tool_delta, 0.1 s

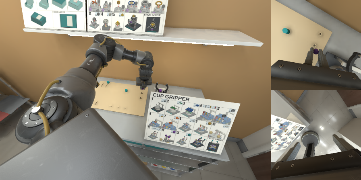R 538 262 66, 0 100 0, 72 0 -69, 110. L 60 549 592, -1 95 30, 100 0 6, 17. Base. Head 44 44. Camera 638, 0 70 72, 100 0 0

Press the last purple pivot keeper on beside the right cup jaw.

R500500500500500500500 L475531462505499484483 B500500500
